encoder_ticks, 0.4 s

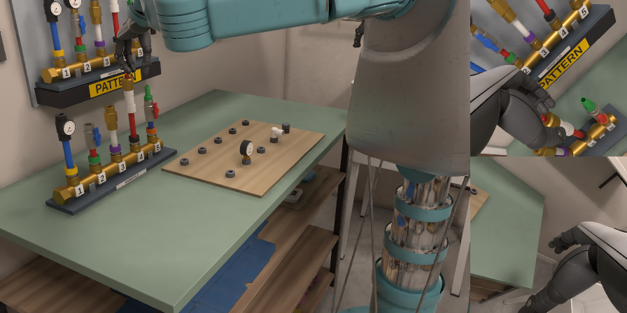R joints 16 39 3 144 38 -110 31, 378 -292 261, 0 0 -100, 100 0 0, 96, tips 15 -12 123, 21 106 124, 4 106 125. L joints 76 60 -66 88 58 -69 44, 581 401 267, -1 -4 -100, -96 -26 2, 33, tips 13 -20 123, 19 -68 125, 3 -68 125. Torso joints 377. Base. Camera -410 901 529, 70 -57 -42, -64 -77 -1
2233,2486,2079,3682,2483,802,2395,96,15,-12,123,21,106,124,4,106,125,2907,2733,1301,3050,2705,1264,2552,33,13,-20,123,19,-68,125,3,-68,125,377,0,0,2048

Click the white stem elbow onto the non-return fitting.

2233,2487,2081,3683,2484,801,2395,96,15,-12,123,21,106,124,4,106,125,2860,2671,1241,3243,2558,1174,2819,48,15,-14,124,21,-78,125,4,-78,125,377,0,0,2048
